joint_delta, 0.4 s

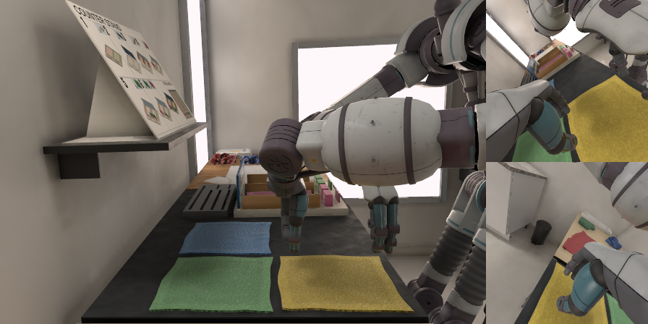R joints 73 -1 -89 103 50 -61 13, 364 389 106, 0 1 -100, 0 100 1, 51, tips 21 23 153, 30 94 155, 6 94 155. L joints 44 68 -39 100 106 -72 -75, 551 389 108, 1 0 -100, 1 100 0, 51, tips 21 -22 153, 30 -94 155, 6 -93 155. Torso joints 527. Base. Camera 597 1208 434, 7 -98 -18, -100 -7 -4

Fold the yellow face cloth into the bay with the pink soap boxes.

R476503483477480526486499t500500500i500500500m500500500 L480484494477487517474501t500500500i500500500m500500500
